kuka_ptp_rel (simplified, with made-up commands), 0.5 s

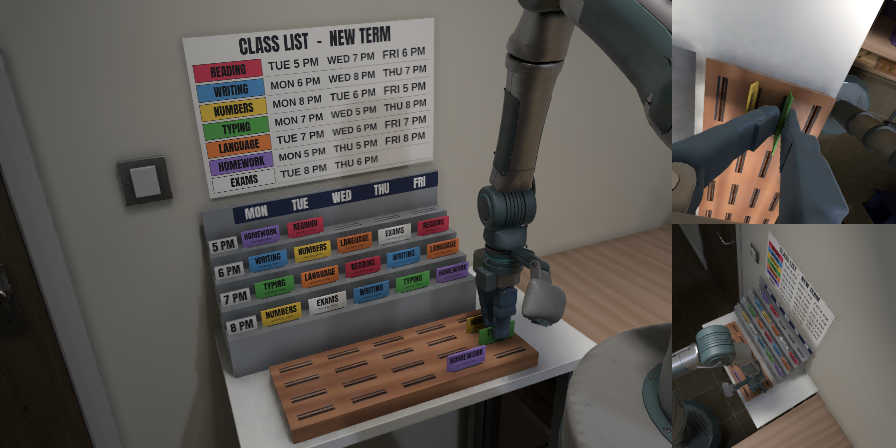R joints 23 57 109 -2 14 -102, 481 -193 24, -1 0 -100, -99 16 1, 8. Torso joints 383. Camera -75 431 591, 81 -43 -39, -49 -87 -7

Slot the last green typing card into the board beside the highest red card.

PTP_REL {A1 -0.03, A2 -1.30, A3 0.61, A4 0.08, A5 0.68, A6 -0.05}
GRIP(0.0)
